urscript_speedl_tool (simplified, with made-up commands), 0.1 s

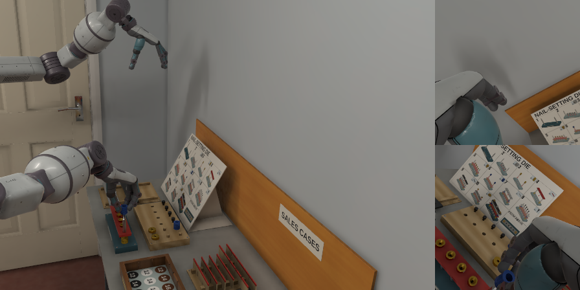R -297 717 1331, 2 100 2, 78 -3 63, 14, tips 22 40 153, 34 74 154, 9 76 155. L -279 300 1807, 0 100 0, -89 0 -45, 119, tips 22 14 152, 30 -130 154, 6 -130 154. Base. Camera 888, 2 34 94, 100 -5 0

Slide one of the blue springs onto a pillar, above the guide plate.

right: speedl(in_tool([0.004, -0.005, 0.079, 0.00, 0.00, 0.00]), a=5)
right: rq_move(254)
right: set_thumb([0.000, 0.000, 0.000])
right: set_index([0.000, 0.000, 0.000])
right: set_middle([0.000, 0.000, 0.000])
left: speedl(in_tool([0.000, 0.000, 0.000, 0.00, 0.00, 0.00]), a=5)
left: rq_move(0)
left: set_thumb([0.000, 0.000, 0.000])
left: set_index([0.000, 0.000, 0.000])
left: set_middle([0.000, 0.000, 0.000])
set_base([0.000, 0.000, 0.00])
